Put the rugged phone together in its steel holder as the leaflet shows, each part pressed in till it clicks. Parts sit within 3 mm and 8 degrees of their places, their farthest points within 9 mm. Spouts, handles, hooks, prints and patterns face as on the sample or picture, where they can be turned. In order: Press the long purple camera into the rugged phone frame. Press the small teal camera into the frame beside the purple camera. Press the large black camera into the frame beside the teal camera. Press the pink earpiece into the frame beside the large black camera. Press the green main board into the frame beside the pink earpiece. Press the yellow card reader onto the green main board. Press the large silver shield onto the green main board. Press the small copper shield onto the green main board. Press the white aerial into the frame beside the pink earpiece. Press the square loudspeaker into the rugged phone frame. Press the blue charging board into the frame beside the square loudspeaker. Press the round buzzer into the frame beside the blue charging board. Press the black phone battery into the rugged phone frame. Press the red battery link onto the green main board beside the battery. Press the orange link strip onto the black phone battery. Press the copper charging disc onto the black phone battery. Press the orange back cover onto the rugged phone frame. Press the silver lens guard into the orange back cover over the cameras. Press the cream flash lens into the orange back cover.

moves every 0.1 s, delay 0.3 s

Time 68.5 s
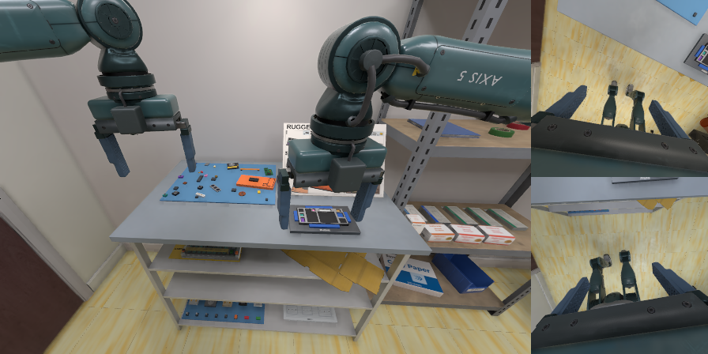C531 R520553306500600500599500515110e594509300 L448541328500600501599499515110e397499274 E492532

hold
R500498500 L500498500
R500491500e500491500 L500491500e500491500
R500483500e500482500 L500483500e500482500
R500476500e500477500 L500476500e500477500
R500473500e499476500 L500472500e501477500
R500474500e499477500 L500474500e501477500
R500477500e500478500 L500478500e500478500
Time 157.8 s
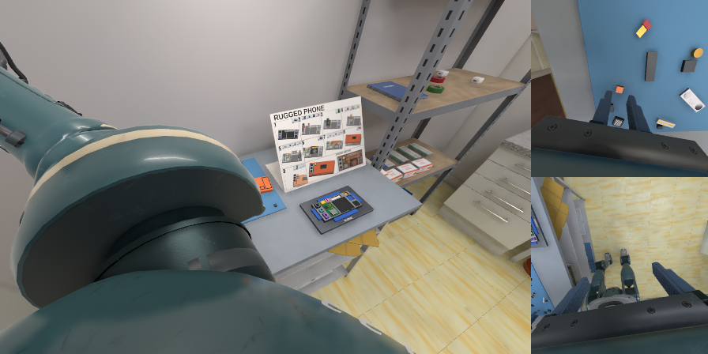C542 R579549242500600500554500416110e603505172 L411629345501600501599499516027e407507311 E558543

L500511501
L500508500
L500505500
hold
hold
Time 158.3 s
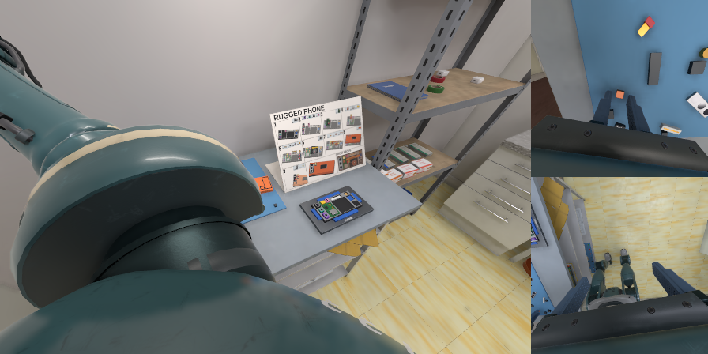C542 R579549242500600500554500416110e603505172 L411635346500600501599500515027e407511315 E558543

hold
L500500500500500500473
hold
hold
hold
hold
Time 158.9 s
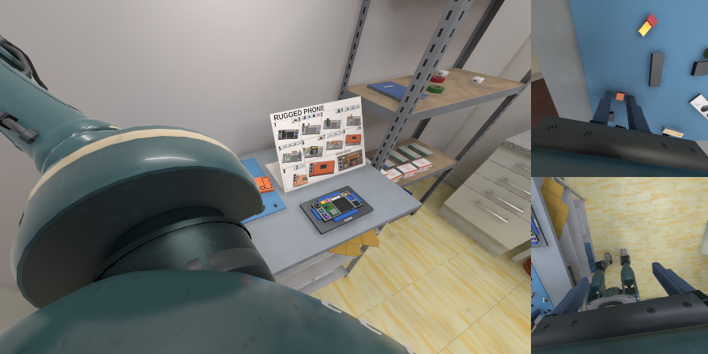C542 R579549242500600500554500416110e603505172 L411635346500600501599500515020e407511315 E558543

hold
L500496500
L500489500
L507480499
L519472499500499500500
L535472498500498500500
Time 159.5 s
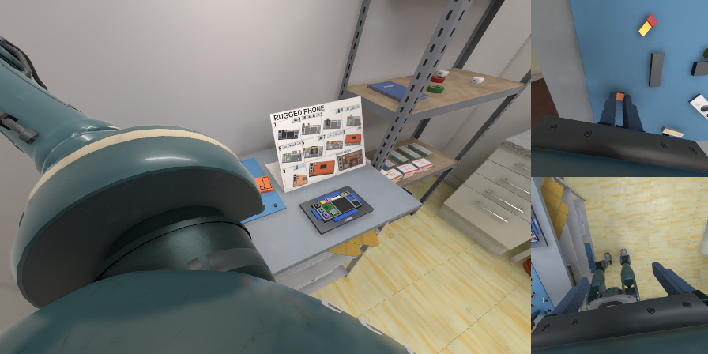C542 R579549242500600500554500416110e603505172 L411634346500600501599500515013e407510314 E558543

L552478498500498500500
L563488498500497499500e525484524
L569496498499496499500e520497526
L569500499499495499500e511509524
L568501500500495499500e506519523
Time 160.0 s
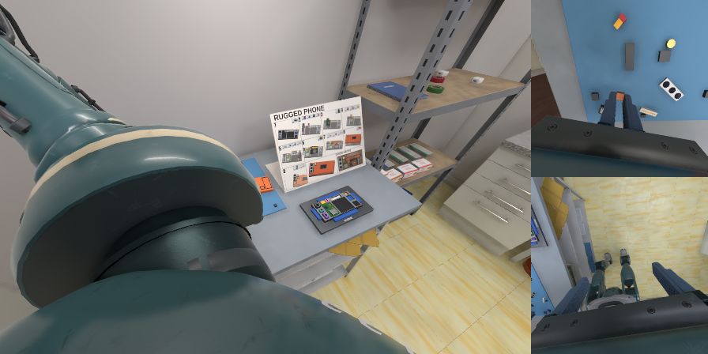C542 R579549242500600500554500416110e603505173 L428622345500600501599500517013e416498319 E558543

L568501501501495499500e504528525
L568501502500495500500e505535528
L568500503500494500500e509542531
L568501504500495500500
L567501505500495499500
